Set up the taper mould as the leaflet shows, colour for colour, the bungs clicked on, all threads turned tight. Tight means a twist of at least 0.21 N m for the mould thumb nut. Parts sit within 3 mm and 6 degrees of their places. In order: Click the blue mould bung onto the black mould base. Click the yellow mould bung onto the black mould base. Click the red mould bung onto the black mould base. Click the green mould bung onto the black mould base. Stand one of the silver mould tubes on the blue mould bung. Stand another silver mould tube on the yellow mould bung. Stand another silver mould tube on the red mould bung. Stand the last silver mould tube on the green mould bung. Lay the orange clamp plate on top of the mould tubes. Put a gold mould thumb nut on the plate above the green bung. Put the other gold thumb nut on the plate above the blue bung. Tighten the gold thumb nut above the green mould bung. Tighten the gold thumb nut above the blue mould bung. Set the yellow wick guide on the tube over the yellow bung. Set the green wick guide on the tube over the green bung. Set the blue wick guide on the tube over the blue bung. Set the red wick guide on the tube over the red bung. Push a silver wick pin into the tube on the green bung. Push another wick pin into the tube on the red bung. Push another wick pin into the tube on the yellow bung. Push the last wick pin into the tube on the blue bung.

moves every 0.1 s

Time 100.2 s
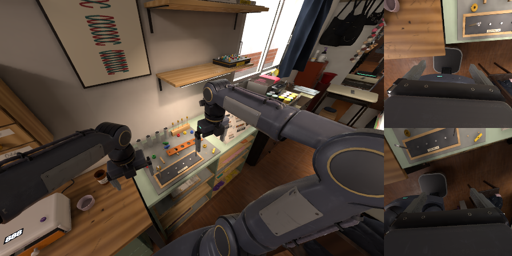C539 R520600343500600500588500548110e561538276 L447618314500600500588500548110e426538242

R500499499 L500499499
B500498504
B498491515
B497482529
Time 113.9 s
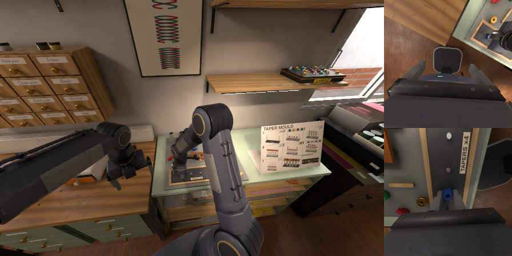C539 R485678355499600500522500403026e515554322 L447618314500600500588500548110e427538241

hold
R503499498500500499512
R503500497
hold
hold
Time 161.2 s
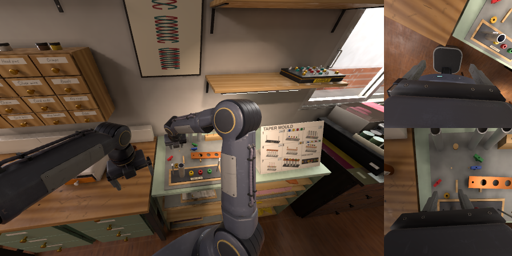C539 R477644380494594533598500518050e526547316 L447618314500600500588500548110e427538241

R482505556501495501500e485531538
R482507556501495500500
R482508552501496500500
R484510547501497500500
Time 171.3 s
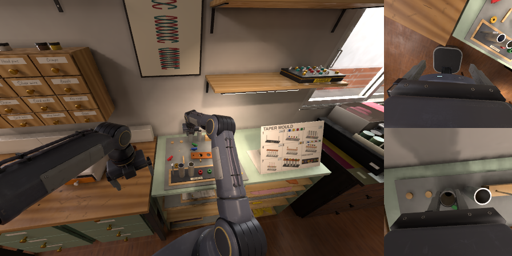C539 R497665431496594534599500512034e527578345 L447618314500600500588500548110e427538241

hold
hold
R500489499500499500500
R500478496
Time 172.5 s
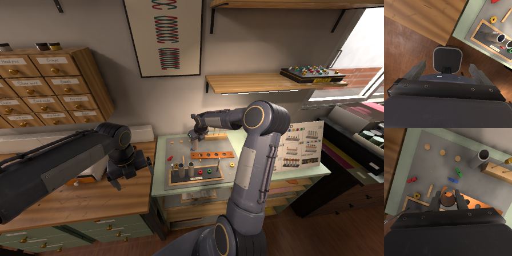C539 R505647392480594529582500558034e550551320 L447618314500600500588500548110e426538241

R512497440500478500500
R511500443499479500500
R510504448499482500500
R509508455499486500500
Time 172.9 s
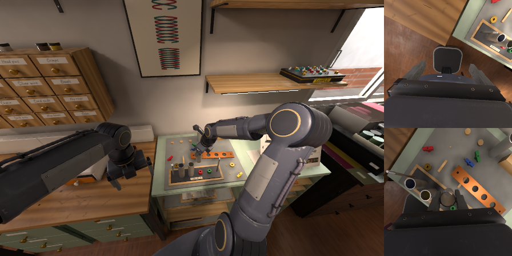C539 R510648369473594522562500579034e558545305 L447618314500600500588500548110e426538242

R508513464499490500500
R505515476500493500500
R502515486
R501512494
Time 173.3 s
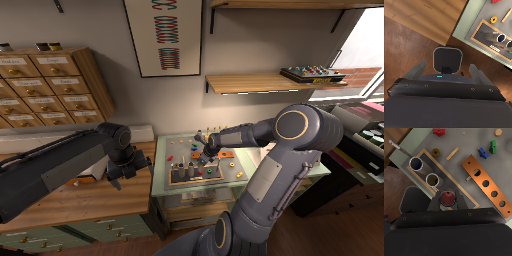C539 R512653360471594519555500584034e560544302 L447618314500600500588500548110e426538242

R500507498
R500501499500500500500
R500499499
hold
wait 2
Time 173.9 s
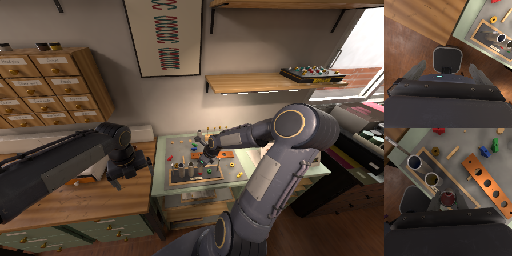C539 R512656360471594519555500584034e560544303 L447618314500600500588500548110e426538242

R500506499
R500514500
R500516500
R500513499
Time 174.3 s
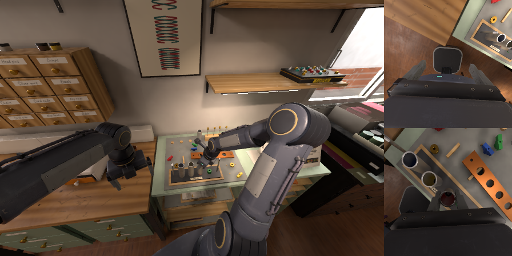C539 R512661360471594519555500584034e560546307 L447618314500600500588500548110e426538242

R500507499
hold
hold
R500500499500500500510
R500499499500500500509
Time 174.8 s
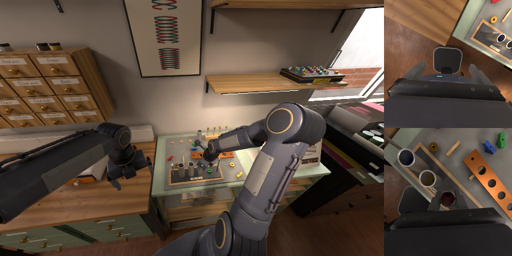C539 R512662360471594519555500584034e559547309 L447618314500600500588500548110e427538242

hold
hold
hold
hold
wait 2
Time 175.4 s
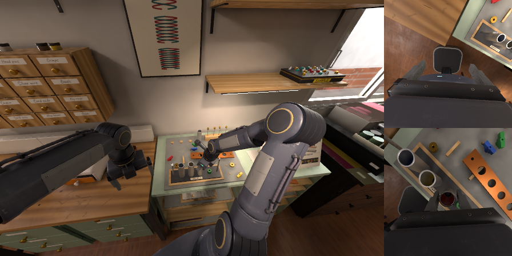C539 R512662360471594519555500584043e559547309 L447618314500600500588500548110e426538242

R500487498
R500474499
R500467501
R500467505500502500500
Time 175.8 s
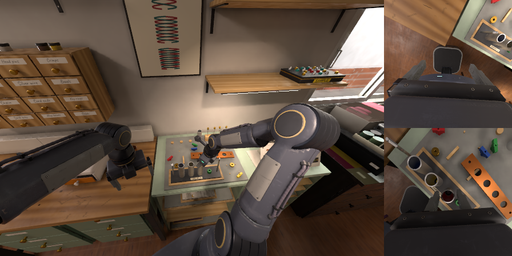C539 R512655360471594519555500584043e560544302 L447618314500600500588500548110e426538242

R501472520500507500500
R501479537500512500511
R501488551500517500500
R503494560500522500500
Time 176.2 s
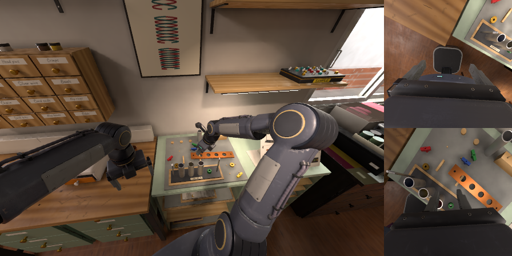C539 R512644372474594522565500576043e558545305 L447618314500600500588500548110e426538242

R503499561500524500500
R503502560501526500500
R503505559501526500500
R503507558501524500500
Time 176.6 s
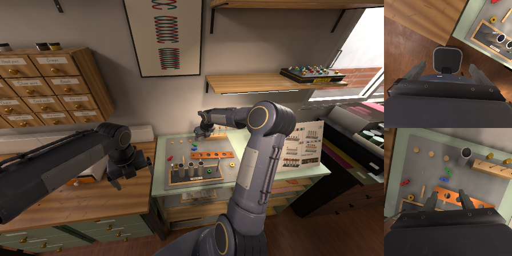C539 R514645402485594530591501542054e551552321 L447618314500600500588500548110e426538241

R503509554500521499500
R502510547500517499500
R501511538501512500500
R501512529501508500500
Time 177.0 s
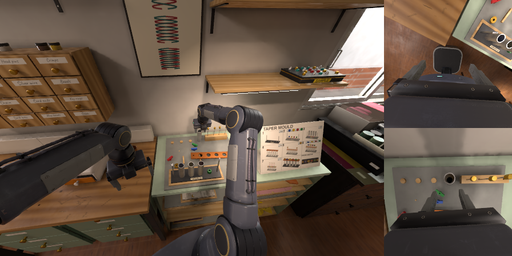C539 R515650423494594533598500518054e542564335 L447618314500600500588500548110e427538241

R501511518501505500500
R499510509501503500500
R500506503
hold
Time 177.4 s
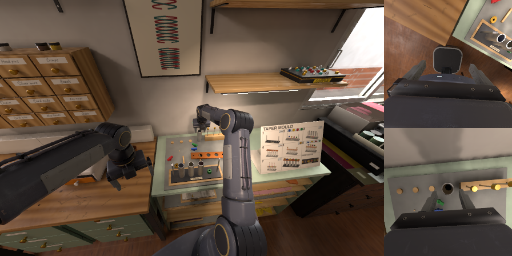C539 R515654429496594533599500512054e539569340 L447618314500600500588500548110e427538241

R500499499
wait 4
R499498498
hold
hold
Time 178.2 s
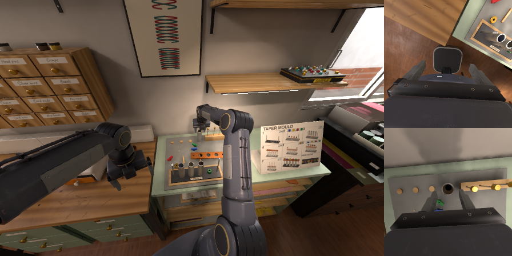C539 R515654429496594534599500512054e539569340 L447618314500600500588500548110e427538241

hold
R499507501
R499515504
R499519506
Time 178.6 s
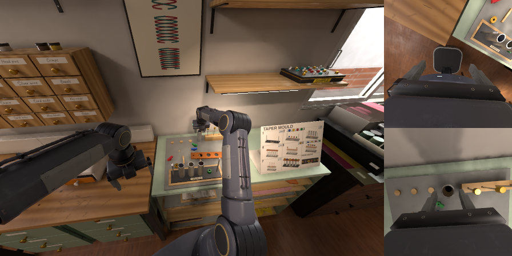C539 R515659431496594533599500512054e539572341 L447618314500600500588500548110e427538241

R499519506
R499514504
R499511502500500500473
R500505501
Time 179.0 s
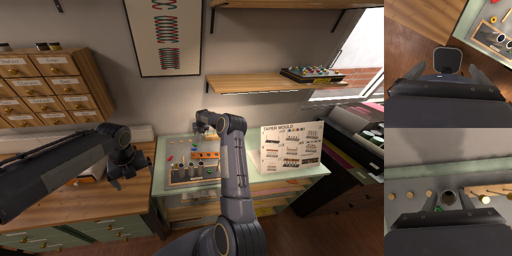C539 R514665433496594533599500512053e537577344 L447618314500600500588500548110e427538241

R500501500
hold
hold
hold
hold
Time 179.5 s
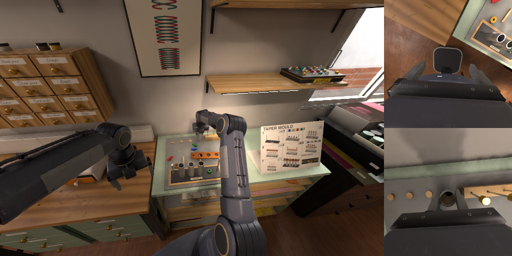C539 R514665433496594533599500512034e537577345 L447618314500600500588500548110e427538241

R499488498500500500504
R500478496500501500500e504491494
R503473486501506500500
R506474472500510500500
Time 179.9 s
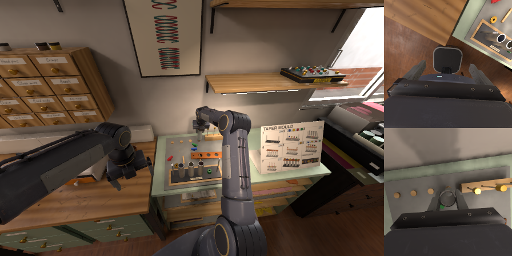C539 R515657429498594534600500506034e538572341 L447618314500600500588500548110e427538241

R507477458500516500500
R509482448500521500500
R511487442500525500500
R512491440499527500500
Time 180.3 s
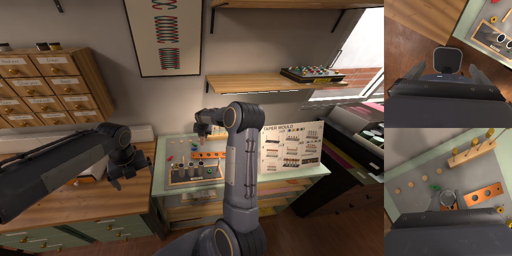C539 R520650406509594533596500473034e538554326 L447618314500600500588500548110e427538241

R512494439499529500500
R512496439500529500500
R512498441500527500500
R511500445499524499500
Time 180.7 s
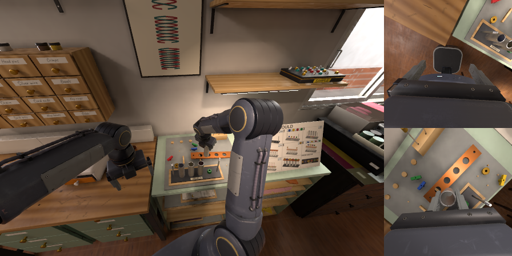C539 R525649381521594527577501437034e536544311 L447618314500600500588500548110e427538242

R509503451499519499500e507491481
R507505458499515500500
R506507465500511500500
R505508474500508500500
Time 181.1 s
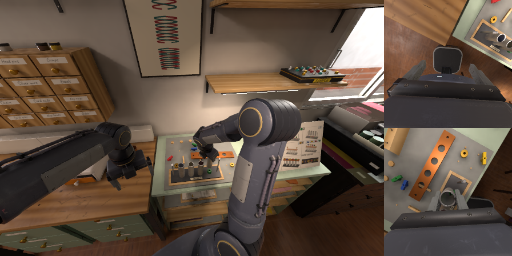C539 R527651365526594522564501423034e539540304 L447618314500600500588500548110e426538242

R503510484
R501510494500502500500
R500506498
hold
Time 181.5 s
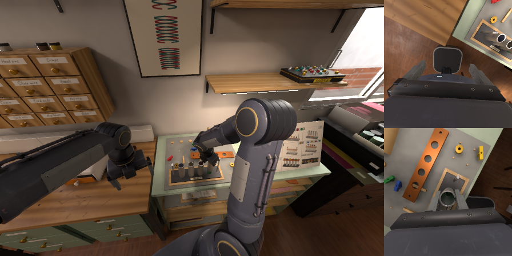C539 R528655361527594521560500420034e538541304 L447618314500600500588500548110e427538241

hold
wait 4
R500500500
hold
hold
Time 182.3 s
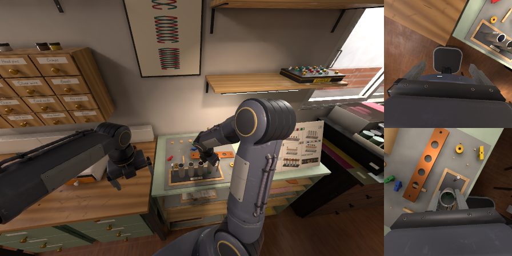C539 R528655361527594521560500420034e538541305 L447618314500600500588500548110e427538242

hold
R500506499499500500500
R500513500
R500516500
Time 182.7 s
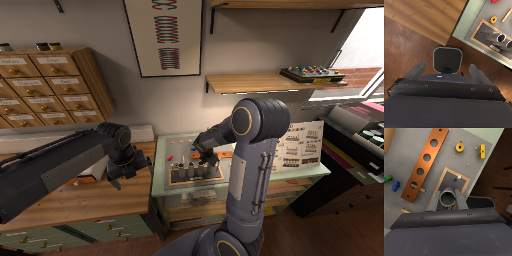C539 R528658362527594520560500420034e536542307 L447618314500600500588500548110e426538242

R501514499
R501508499
hold
hold
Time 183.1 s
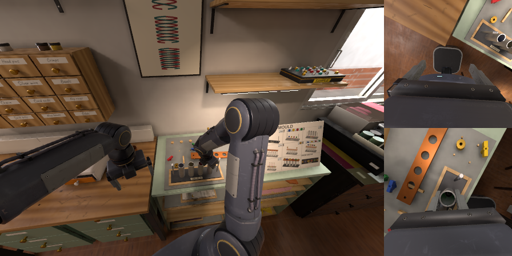C539 R528662362527594520560500420034e533543310 L447618314500600500588500548110e427538242

R500500500500500500510
R500499500500500500509
hold
hold
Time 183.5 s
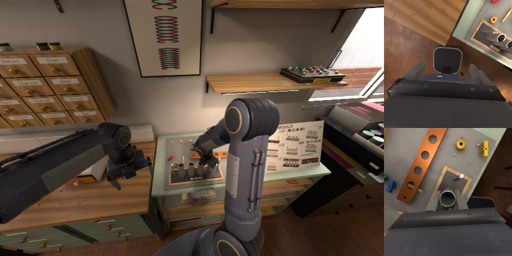C539 R528662362527594520560499420039e533543310 L447618314500600500588500548110e427538242

hold
hold
hold
hold
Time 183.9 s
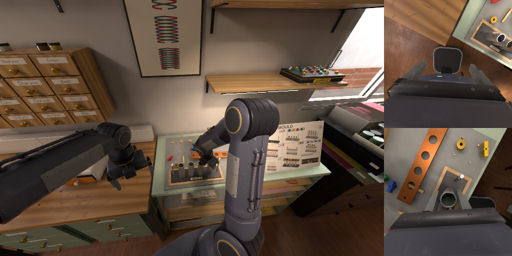C539 R528662362527594520560500420043e533543310 L447618314500600500588500548110e427538242

hold
hold
R500487498
R500474499
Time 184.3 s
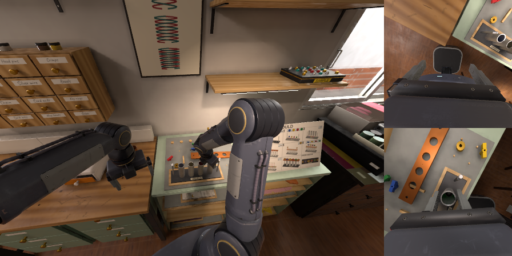C539 R528658362527594520560500420043e535542308 L447618314500600500588500548110e427538241

R501462500499502501500
R502456504498504502500
R504463514497507504500
R508477525496510506521
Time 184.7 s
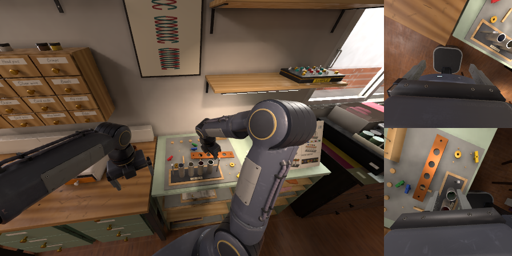C539 R530642367523596514553500415043e543539301 L447618314500600500588500548110e426538242

R511496536495514508500
R513513543495518510500
R513526544496520512500
R510534538497519513500
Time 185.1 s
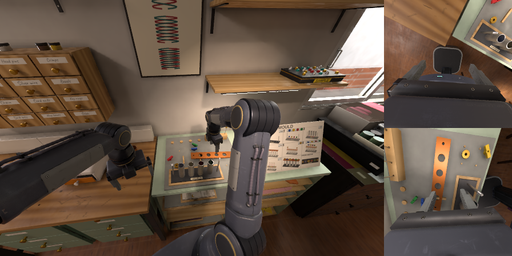C539 R535649384510599502529499404064e539546315 L447618314500600500588500548110e427538241

R507538529498516511500
R504539521499514509500
R501534513499510507500
R500529507500507505500
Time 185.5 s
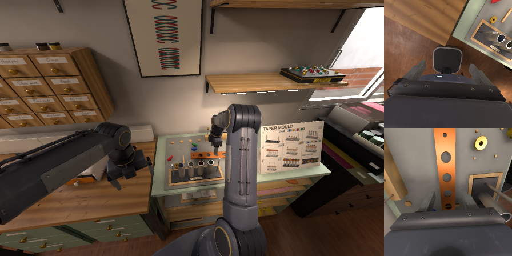C539 R537666393497600499511499401064e539558330 L447618314500600500588500548110e426538241

R499521502501504503500
R499514499
R499507498500501500500
hold
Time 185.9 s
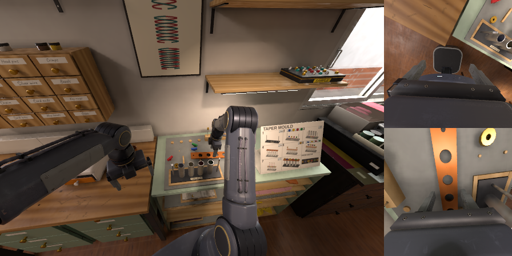C539 R536671394495600499508499400064e539562334 L447618314500600500588500548110e426538241

hold
hold
R500499499
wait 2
R499508498
R499517498
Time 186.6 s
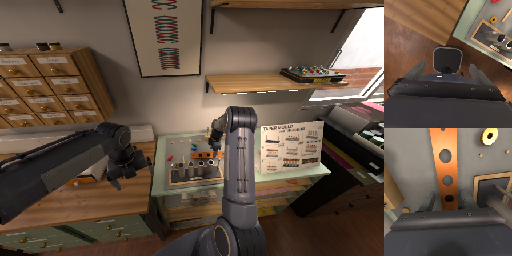C539 R536674393495600499508499400064e539563335 L447618314500600500588500548110e427538241

R499517499
R499512499501500500476
R499507498
hold
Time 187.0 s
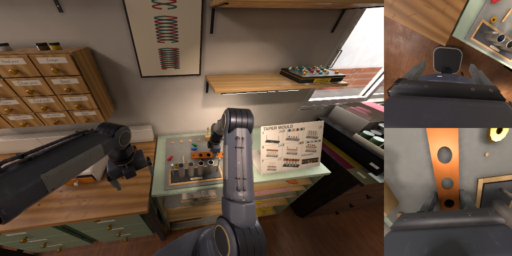C539 R536679393495600500508500400052e538566337 L447618314500600500588500548110e427538241

R500499499
hold
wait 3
R500486499
R498472497
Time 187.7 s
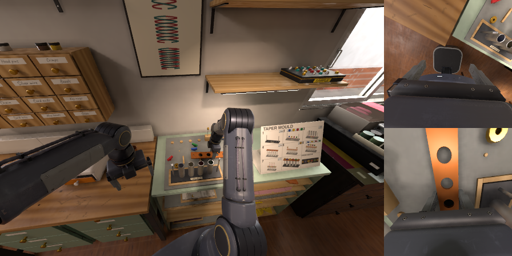C539 R536679393495600499508500400051e538564336 L447618314500600500588500548110e426538241

R490459488500499500500
R482451478500499499500
R475449469500499498500
R470453463500498498500
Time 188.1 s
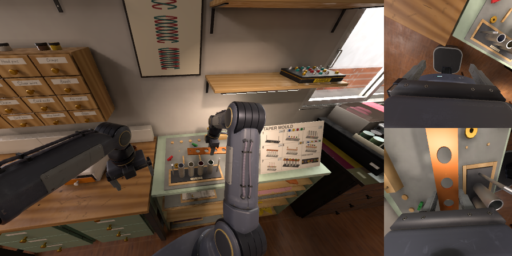C539 R529658385497600500509500400051e537552323 L447618314500600500588500548110e426538241

R467458459
R467463458500499498500
R467469459500498498500
R469477462
